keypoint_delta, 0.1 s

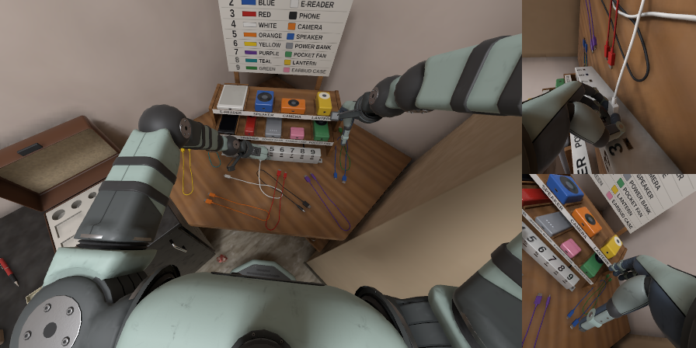R 233 383 387, 0 100 0, 10 0 100, 81, tips 13 -10 103, 18 89 104, 3 90 105, -11 90 102. L 1 644 489, 9 82 57, -98 -2 19, 4, tips 18 -28 90, 15 -52 92, 5 -38 53, -9 -37 47. Base. Head 5 58. Camera 1478, 0 85 52, 100 0 0

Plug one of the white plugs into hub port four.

R500501501 L499498505496501500505501499t500500500i500499501m500500500r500500500
